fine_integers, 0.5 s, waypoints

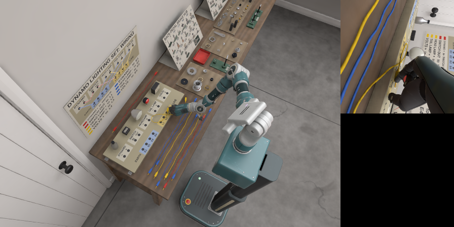R 510 -283 14, 78 -29 -56, 36 93 1, 14, tips 14 27 125, 15 68 126, 6 44 72, -10 41 65, -21 39 58. Base. Camera 161 444 1482, 21 -41 -89, -87 -49 2
50993,-28315,1409,4060,21278,-1971,1370,1422,2710,12451,1485,6766,12581,633,4394,7207,-979,4069,6485,-2123,3924,5831,0,0,0

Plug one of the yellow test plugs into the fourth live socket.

48975,-27554,5732,4074,21272,-1963,1312,1522,2710,12451,1485,6666,12581,633,4394,7407,-983,4069,6571,-2143,3866,5926,-6,-5,0
